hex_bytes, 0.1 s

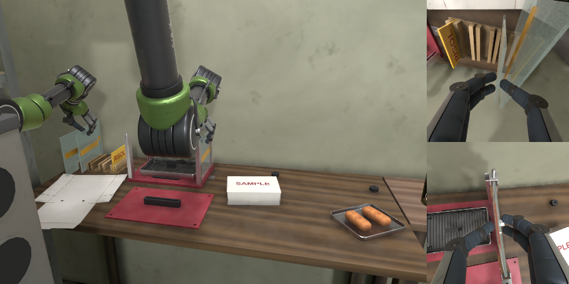R -41 337 1022, 23 88 41, 95 -12 -28, 12, tips 0 -15 145, 12 15 146, -12 15 147. L -483 334 1129, 7 89 45, -99 1 14, 5, tips 0 12 145, 12 -11 147, -12 -11 147. Base. Camera 488, -1 33 94, 100 2 0

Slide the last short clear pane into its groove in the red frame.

800800800800800800E4F800800800800800800800800800801800809800800800FFF8007EF80080080C80080080C800800800800
